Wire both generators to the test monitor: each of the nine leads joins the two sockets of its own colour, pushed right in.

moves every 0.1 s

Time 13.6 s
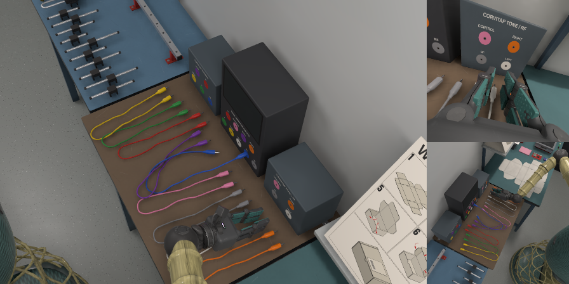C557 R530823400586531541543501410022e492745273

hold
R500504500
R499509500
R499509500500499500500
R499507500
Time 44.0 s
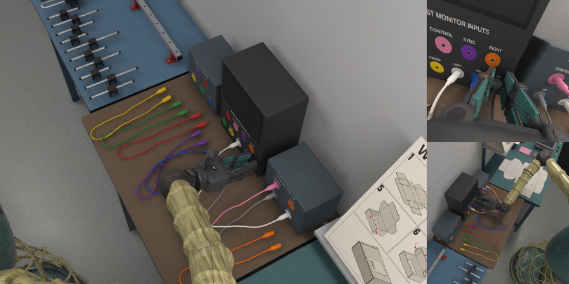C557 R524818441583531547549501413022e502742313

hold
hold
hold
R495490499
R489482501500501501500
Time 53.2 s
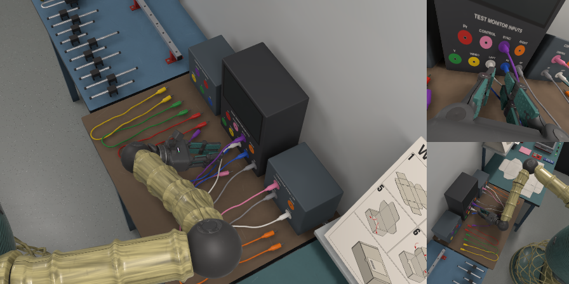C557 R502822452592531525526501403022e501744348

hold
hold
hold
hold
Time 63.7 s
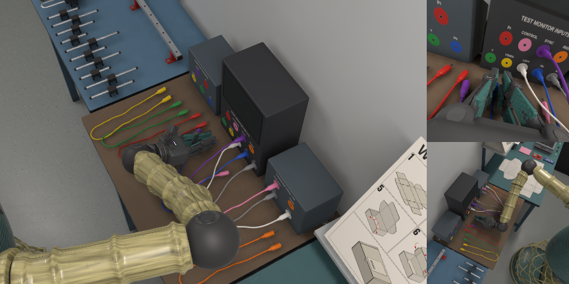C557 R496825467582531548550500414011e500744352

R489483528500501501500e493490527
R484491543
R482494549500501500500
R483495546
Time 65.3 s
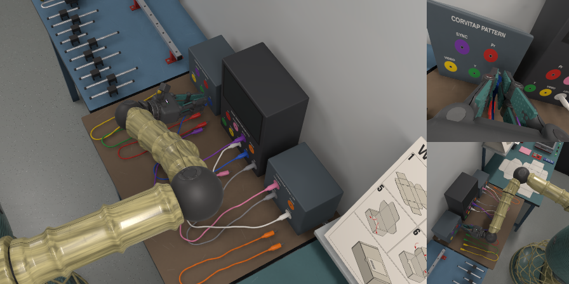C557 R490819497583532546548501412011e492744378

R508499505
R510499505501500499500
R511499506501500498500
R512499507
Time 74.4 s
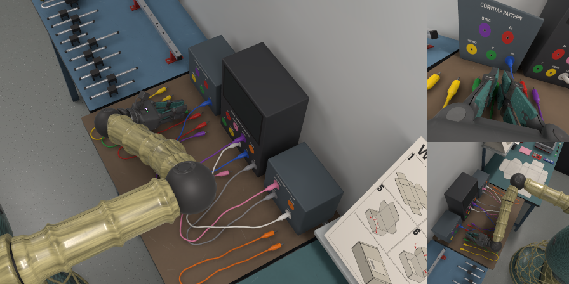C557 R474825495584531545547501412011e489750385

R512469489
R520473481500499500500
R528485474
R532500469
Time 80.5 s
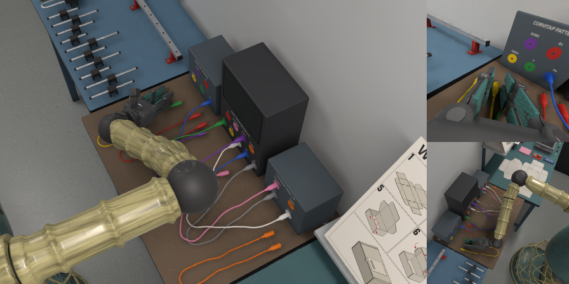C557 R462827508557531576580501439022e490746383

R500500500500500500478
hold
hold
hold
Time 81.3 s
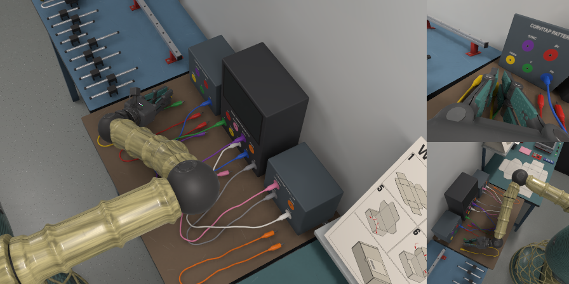C557 R463824507558531575579501439011e490745382

R518476481500505500500
R528481470500508500500
R533484465500510500500e510486472
R534485464500511500500e509486472
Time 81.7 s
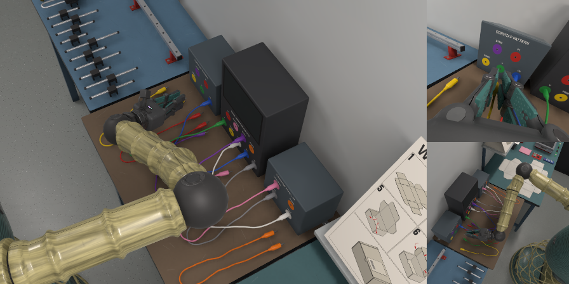C557 R475816495566531568571501430011e494739371

R534489464500511500500e509490471
R535494463500511500500e509495469
R536496462500511499500e508496470
R534498463500511499500e507498472
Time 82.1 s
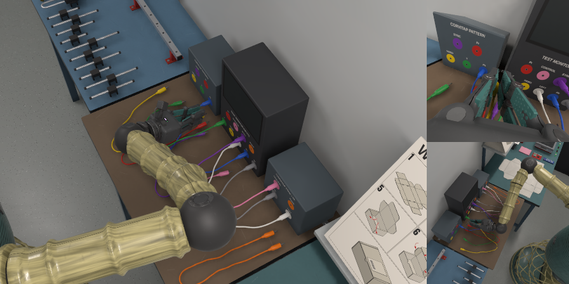C557 R490813478576531557560501420011e498735358

R532502466500510500500e506501474
R528510470500509500500e505507479
R522513479500507500500e503508488
R517512488500505500500
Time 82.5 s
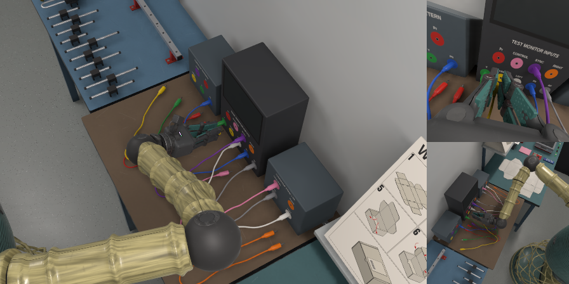C557 R501817467582531548550501413011e500737349

R513507497
R509503501
R504500502
hold
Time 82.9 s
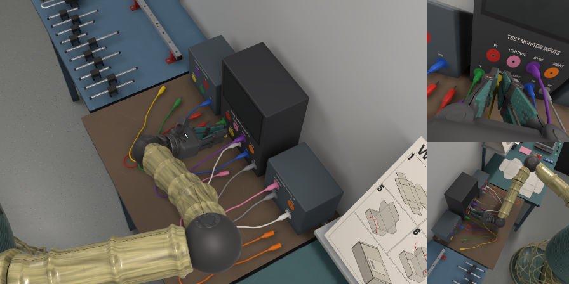C557 R504819467583531546548501413011e501738348

hold
hold
R503500502
R507500504
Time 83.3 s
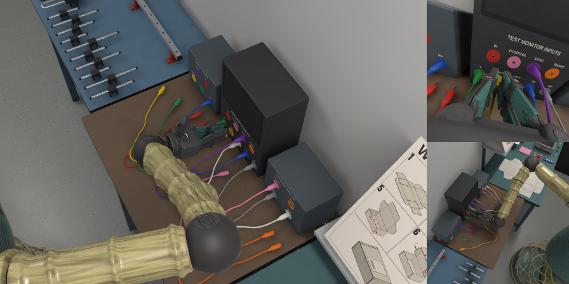C557 R505818468583531546548501413011e501738348

R509500506500500499500
R510500506
R512500507501500498500
R513499507
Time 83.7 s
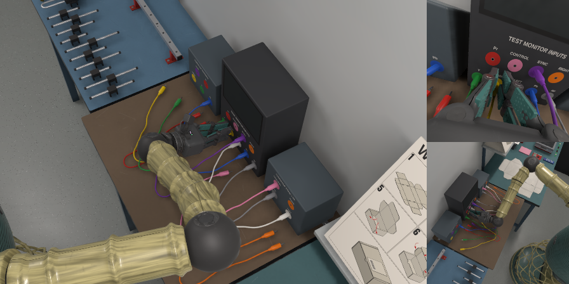C557 R508819469583531546548501412011e500739349

R513499507502500498500
R509499505
R504499502501500499500
R500499500500500500500
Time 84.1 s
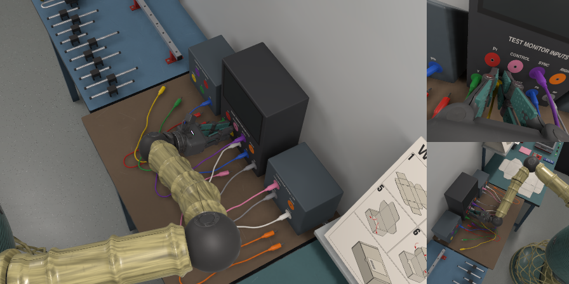C557 R509819470583531546548501413011e501739349

hold
R499499500
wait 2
R499499500500500500511
hold
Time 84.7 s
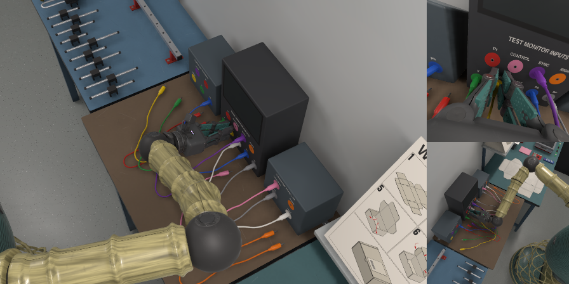C557 R509819470583531546548501413011e501739349

hold
R500500500
hold
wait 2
R496490498
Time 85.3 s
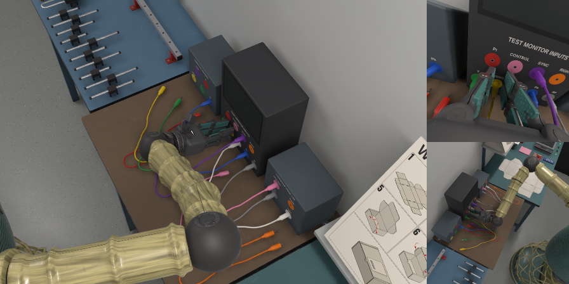C557 R508819470583531546548501412022e501739349

R491481499500499500500
R480484512500494500500
R470494527500489500500
R465501535500486500500
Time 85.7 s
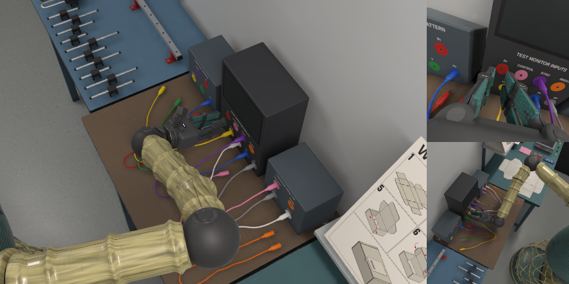C557 R502813473580531551554501416022e500735351

R463502537500485500500e494498525
R462502537500485500500
R462504537500485500500
R464509536500485500500
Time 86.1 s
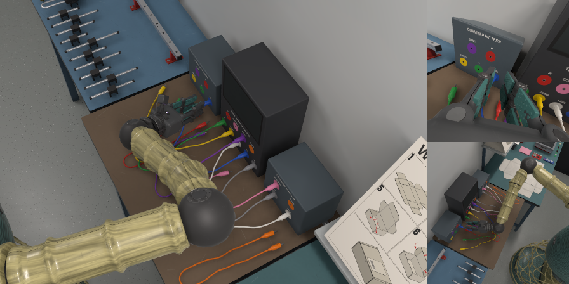C557 R484814491565531569572501431022e497735361

R466513534500485500500
R471515528500488500500
R478516522500491500500e495512517
R487515513501494500500e497508511
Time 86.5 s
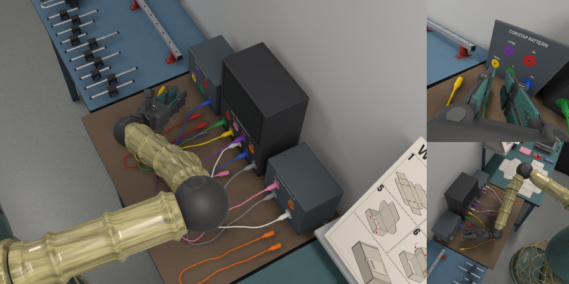C557 R472820503553531579583501444022e495740370

R494511506501496500500e498507506
R497505502500498500500e500504501
R499502500
hold
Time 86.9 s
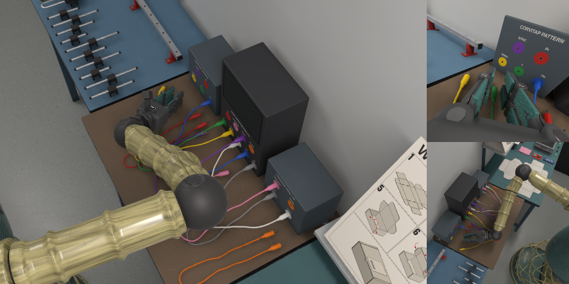C557 R470823505550531581585501447022e494742372

hold
R500504500500499500500
R500508499500498500500
R501509499
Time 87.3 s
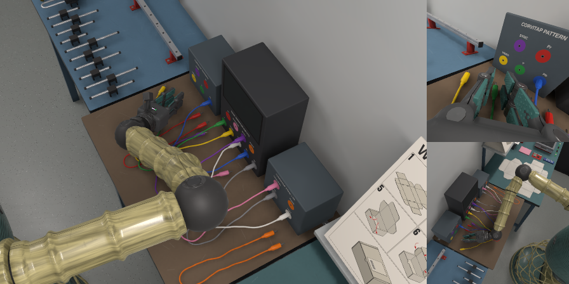C557 R470825505549531582586501449022e495743371

R501506499500499500500
R500503500500499500500
hold
hold
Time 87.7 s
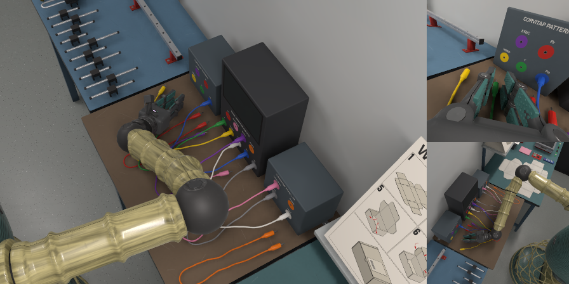C557 R471827504548531582586501450022e495745371

R499500500500500500478
hold
hold
hold
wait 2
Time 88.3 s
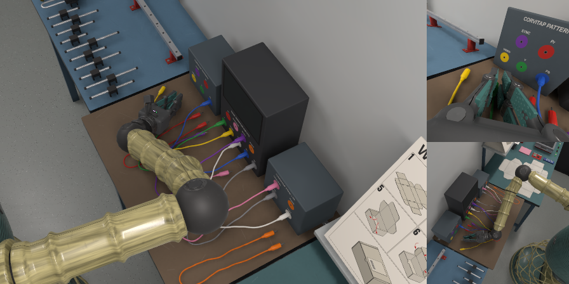C557 R470827504548531582586501450011e495745371

R502491500500503500500
R504483501500507500500
R506485502500512500500
R507491503500517500500
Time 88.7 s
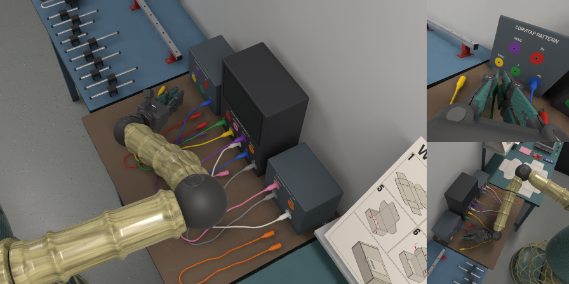C557 R472822505555531577581501442011e494742373

R509495503500519500500
R509495503500519500500
R510495503500519499500e488505526
R509495503500518499500
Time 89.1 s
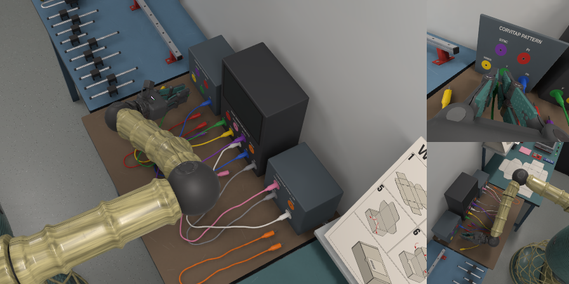C557 R476820506572531562565502424011e490745383

R508496503500515500500
R508497503500511500500
R508499504500506500500
R508500504
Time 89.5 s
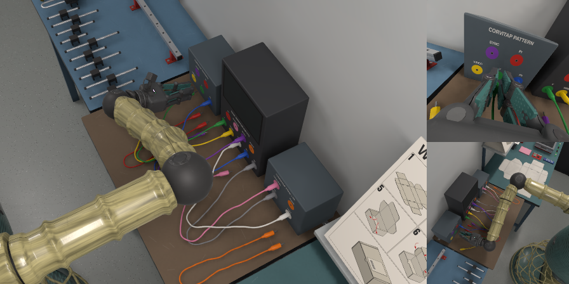C557 R479819507583531547549501413011e487747389

R505499503500501500500
R502499501
hold
hold
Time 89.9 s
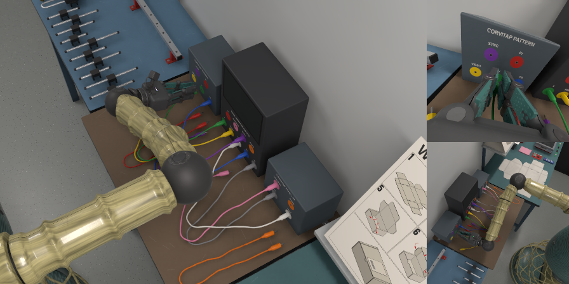C557 R481819508583531545548501412011e487747389

R502500501
R505500503
R507500504
R507500504
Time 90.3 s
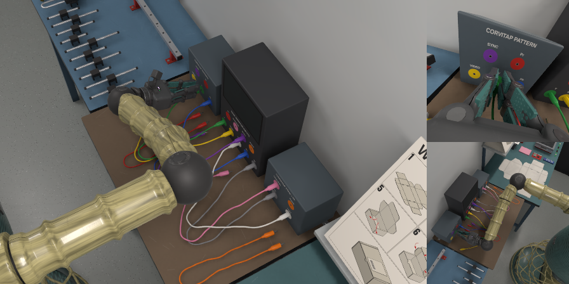C557 R483819509583531545548501412011e487747389

R508500504500500499500
R510500506501500498500
R511500507
R512499507501500498500
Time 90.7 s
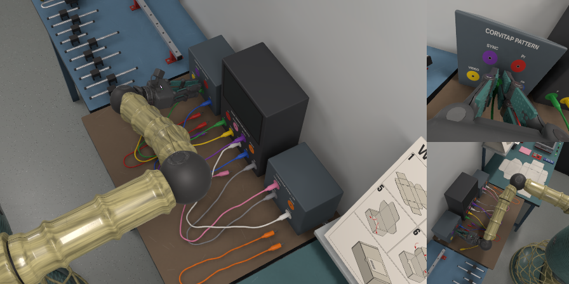C557 R485819510584531545547500412011e486748390

hold
hold
R504500502501499499500
R500499500501499500500
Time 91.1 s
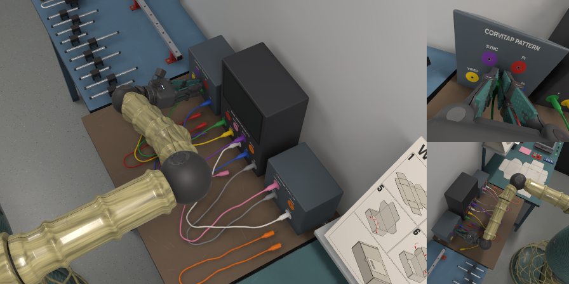C557 R486819511583531546548500412011e486747389

R499499499
R499499500500500500500
hold
hold
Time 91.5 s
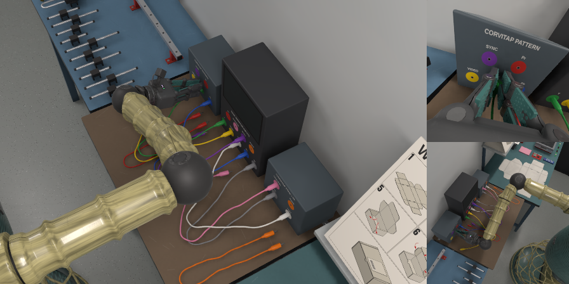C557 R486819511583531546548500412011e487747389

R499500500500500500511
hold
hold
hold
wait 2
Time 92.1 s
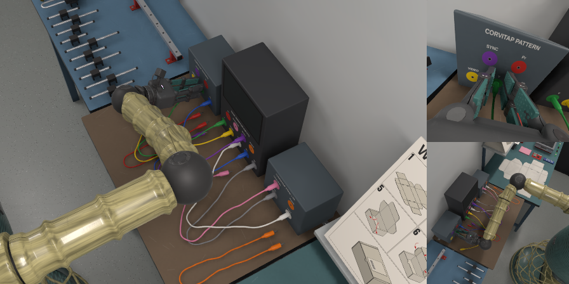C557 R486819511583531546548500412022e487747389

R497489498
R492481497501499500500
R484485499501494500500
R479495504500488500500
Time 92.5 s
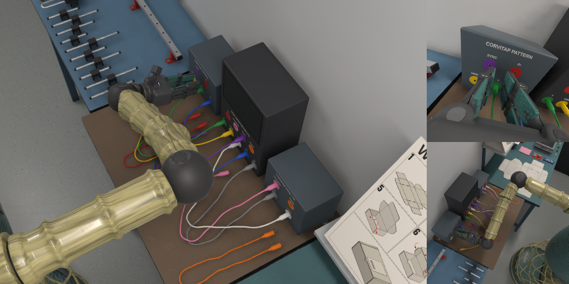C557 R482814510581531549551501414022e487744388

R476503507500484500500
R474507508500482500500
R473510507500481500500
R474511507500481500500e503497494
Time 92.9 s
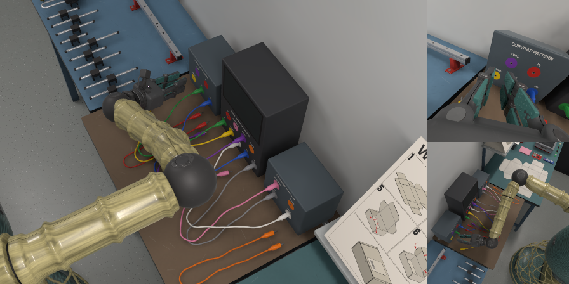C557 R472815513569531566569501427022e489743384

R474512507500482500500e502498496
R475511507500483500500e502501496
R478511506499485500500e503504494
R483508504500487500500e503504494
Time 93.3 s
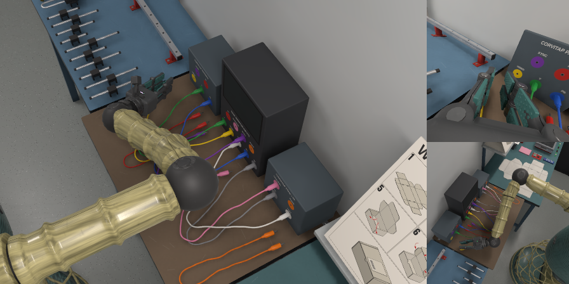C557 R461820516549531582586501449022e490743383

R488508503500491500500
R494507502500495500500
R497506501
hold
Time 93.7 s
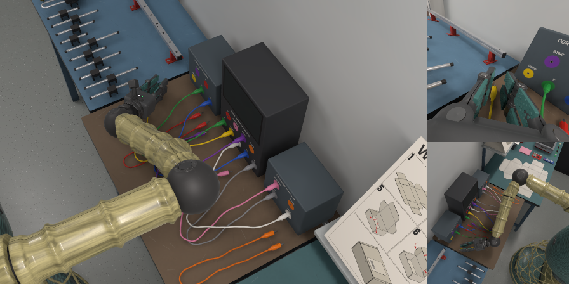C557 R457823517541530586590501456022e490744382

hold
hold
R500504500
R500508500
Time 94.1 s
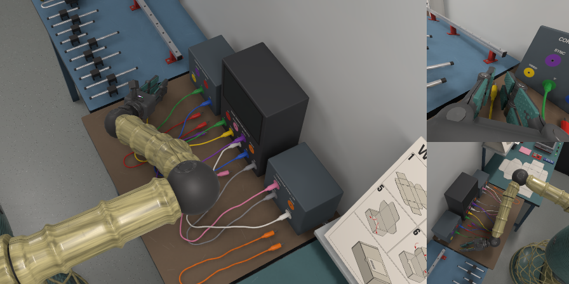C557 R457825517541530586590501457022e490745382

R500508500
R500506501
R500504501
R500501500
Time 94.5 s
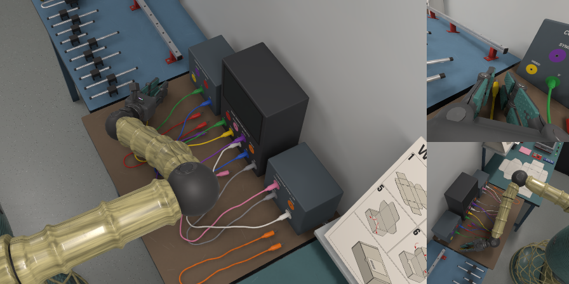C557 R457827517541531586590501457022e490747382

hold
R500499500500501500478
hold
hold
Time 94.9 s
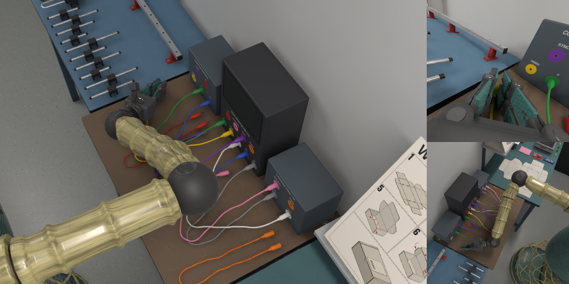C557 R457827517542530586590501456011e490747382

hold
hold
hold
R502492500500502500500
R504484501500506500500
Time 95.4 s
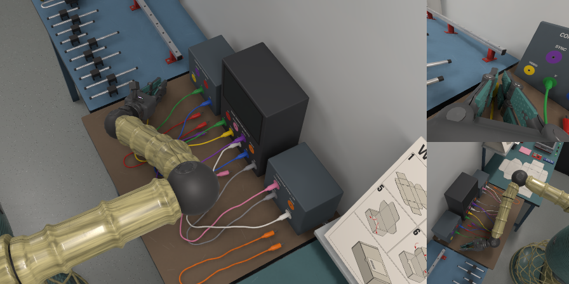C557 R458825517544530585589501454011e490747382

R508485501500511500500
R512492501500515500500
R515496502500518500500
R515496502500519500500e490504522
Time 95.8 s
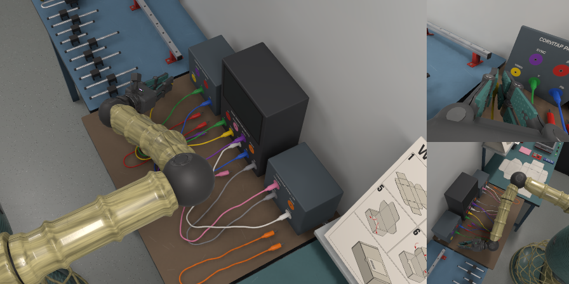C557 R464821518561531573576501435011e488746387

R513495502500518500500
R513494502500518499500
R513496501500517500500
R512497501500516500500
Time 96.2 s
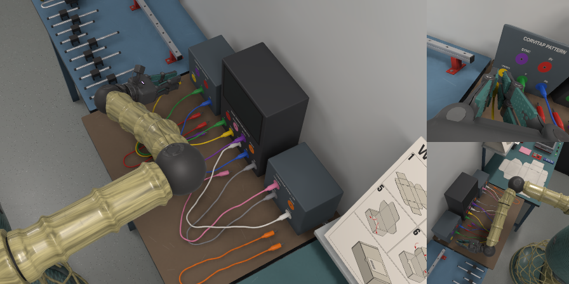C557 R469819518578531555557501418011e483748395

R511497502500513500500
R510497503500509499500
R509498504
R508499504500502500500
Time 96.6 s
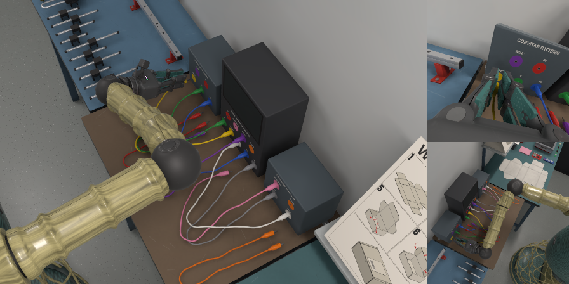C557 R474818520583531546548501412011e480751399

R505499502
R502500501
hold
hold
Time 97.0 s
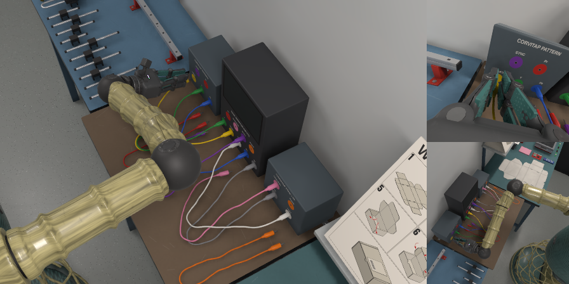C557 R475819520584531545547501412011e480751400

R503499502
R507499503500499500500
R509499505
R511500506501500499500
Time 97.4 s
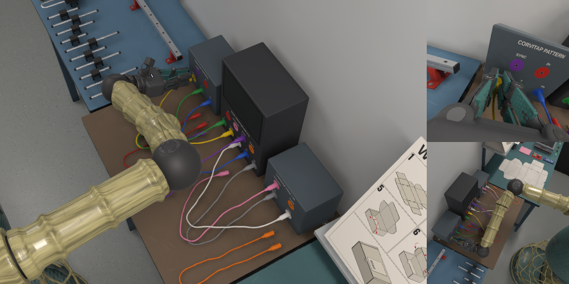C557 R478818522583531546548501412011e481751399

R511500507501500498500
R511499507
R509499505
hold
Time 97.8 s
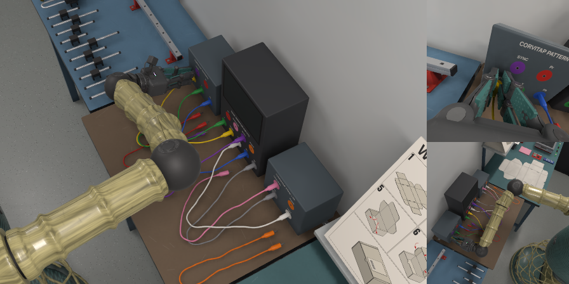C557 R479819523583531546548500412011e480751399

R503499502
R500499500501500500500
R499499500
hold
R499499500
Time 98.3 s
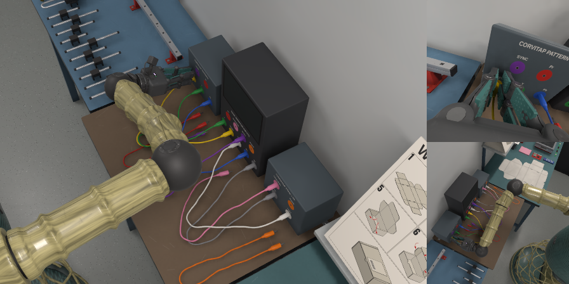C557 R479819523583531546548501412011e481751399

hold
R499499500500500500511
hold
hold
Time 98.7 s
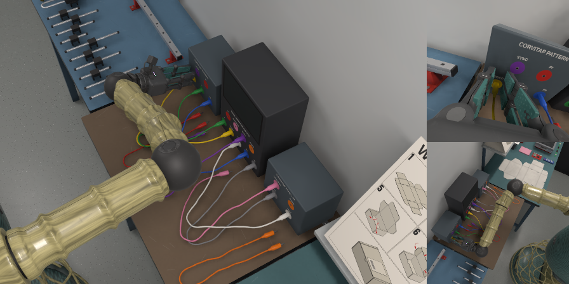C557 R479818523583531546548501412022e480751399

hold
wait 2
R496491498
R494484493
R499485481500501500500
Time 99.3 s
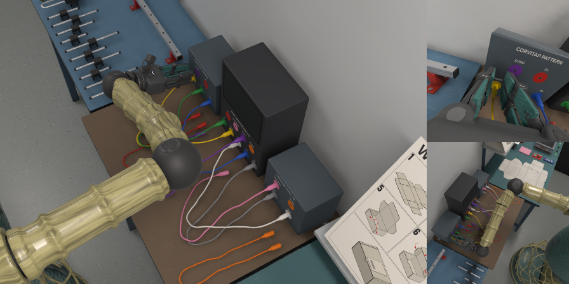C557 R478815521583531546548501412022e481749398

R506494468500503500500
R509500459500504500500e515494475
R510502454500505500500e515493473
R510502453500505500500
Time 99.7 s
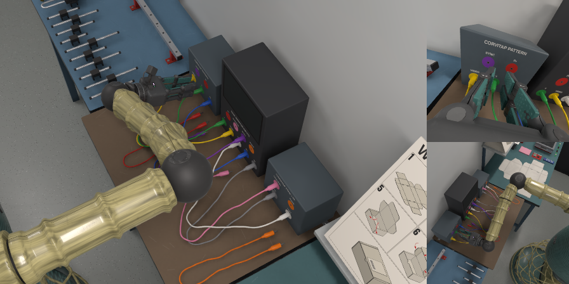C557 R480813508585531542544501410022e487745388

R510504454500505500500
R511503457500505500500
R509504461499504500500
R506503469499503500500
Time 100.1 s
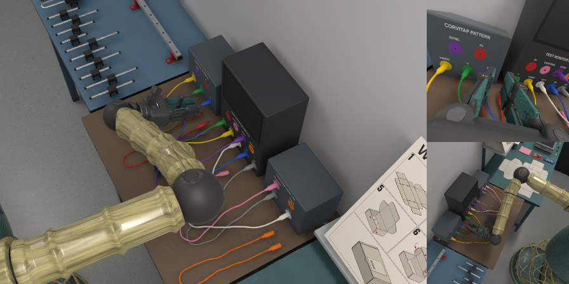C557 R484815488587531537539501408022e493745375

R504504477500503500500
R503510488
R501517497
R500518500
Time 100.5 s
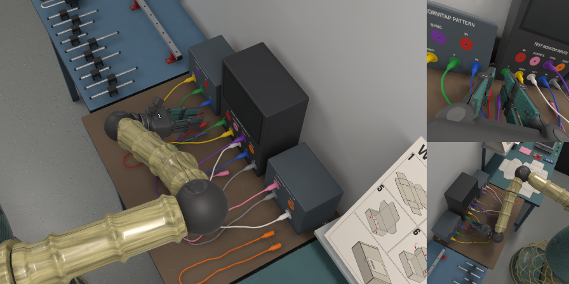C557 R486819480588531534536501407022e495747372

R500515499
R502509492
R505503486
R505500486
